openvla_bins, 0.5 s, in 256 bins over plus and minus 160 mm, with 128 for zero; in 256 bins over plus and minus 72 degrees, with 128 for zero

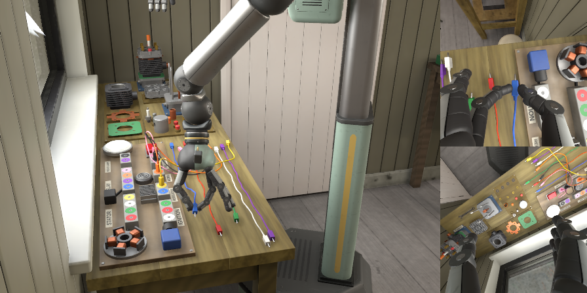R -186 -488 1584, 1 90 43, -24 42 -88, 126, tips 0 -75 145, 23 74 147, 0 74 147, -23 74 147. L -58 141 1132, -1 100 -3, -100 -1 -1, 6, tips 0 15 144, 23 -79 145, 0 -8 145, -23 -88 140. Base. Camera 686, -1 -90 -43

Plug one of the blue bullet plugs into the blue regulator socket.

128 128 128 128 128 128 255 128 128 128 128 128 128 128 128 128 128 128 128 98 85 150 190 108 129 0 128 122 124 128 128 128 128 136 120 128 133 131 128 128 128
